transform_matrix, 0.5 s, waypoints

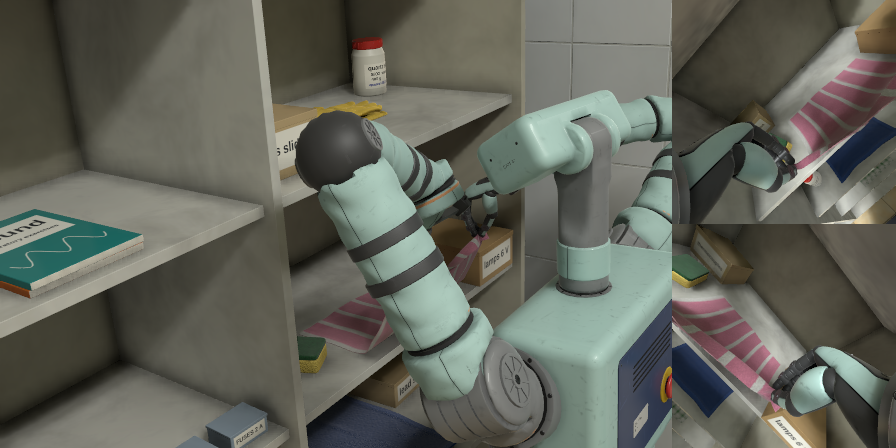R 307 -275 142, 5 -2 -100, 100 0 5, 0, tips 12 35 103, 17 47 105, 4 46 104. L 306 -7 139, -7 -4 -100, -100 -1 7, 0, tips 13 -36 102, 17 -48 104, 3 -47 103. Camera -368 926 684, 60 -72 -35, -78 -62 -8
right matrix: 0.000 0.999 0.047 0.307 1.000 0.001 -0.025 -0.275 -0.025 0.047 -0.999 0.142; gripper: 0.000; thumb: 0.012 0.035 0.103; index: 0.017 0.047 0.105; middle: 0.004 0.046 0.104
left matrix: 0.014 -0.998 -0.067 0.306 -0.999 -0.011 -0.039 -0.007 0.038 0.067 -0.997 0.139; gripper: 0.000; thumb: 0.013 -0.036 0.102; index: 0.017 -0.048 0.104; middle: 0.003 -0.047 0.103

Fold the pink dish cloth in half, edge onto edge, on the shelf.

right matrix: 0.002 0.999 0.045 0.308 1.000 0.000 -0.024 -0.276 -0.024 0.045 -0.999 0.142; thumb: 0.014 0.043 0.100; index: 0.017 0.041 0.102; middle: 0.004 0.045 0.104
left matrix: 0.015 -0.998 -0.067 0.307 -0.999 -0.012 -0.039 -0.008 0.038 0.068 -0.997 0.138; thumb: 0.014 -0.043 0.099; index: 0.017 -0.042 0.102
